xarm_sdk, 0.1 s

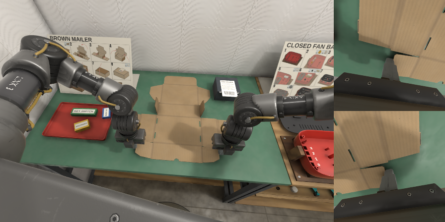R 438 -143 22, 0 -1 -100, 16 -99 1, 0. L 375 228 21, 0 1 -100, 16 -99 -1, 0. Base. Head 14 54. Camera 121 18 692, 57 14 -81, 24 -97 0
right.set_servo_cartesian([438.4, -143.3, 21.6, 179.7, -0.1, 9.4])
right.set_gripper_position(0)
left.set_servo_cartesian([375.2, 228.4, 21.0, -179.3, -0.1, 9.2])
left.set_gripper_position(0)
base.move(0.0, 0.0, 0.0)
head.move(14.0, 54.1)

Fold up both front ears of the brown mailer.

right.set_servo_cartesian([435.2, -129.8, 43.4, 180.3, -0.1, 9.5])
right.set_gripper_position(39)
left.set_servo_cartesian([377.7, 214.8, 43.8, -179.9, -0.1, 9.2])
left.set_gripper_position(3)
base.move(-0.1, 0.0, 0.0)
head.move(14.0, 54.0)
